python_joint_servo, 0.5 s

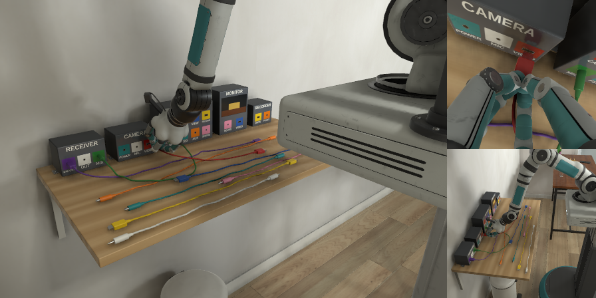R joints -17 51 111 20 -29 117, 682 145 970, 72 4 -70, -35 -84 -41, 4, tips 0 -7 146, 0 2 144, 7 10 146, -3 11 145, -9 -4 145. Torso joints 862. Base. Camera -161 588 1336, 71 -59 -38, -63 -77 1
arm.servo_j([-0.291, 0.894, 1.938, 0.343, -0.503, 2.047])
arm.gripper.move(0.004)
arm.move_thumb(0.000, -0.007, 0.146)
arm.move_index(0.000, 0.002, 0.144)
arm.move_middle(0.007, 0.010, 0.146)
arm.move_ring(-0.003, 0.011, 0.145)
arm.move_little(-0.009, -0.004, 0.145)
torso.move(0.862)
base.move(0.000, 0.000, 0.000)

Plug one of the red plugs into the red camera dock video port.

arm.servo_j([-0.294, 0.899, 1.933, 0.350, -0.509, 2.030])
arm.gripper.move(0.049)
arm.move_thumb(0.000, 0.029, 0.111)
arm.move_index(-0.042, 0.014, 0.091)
arm.move_middle(-0.020, -0.029, 0.092)
arm.move_ring(0.020, -0.028, 0.094)
arm.move_little(0.034, 0.011, 0.093)
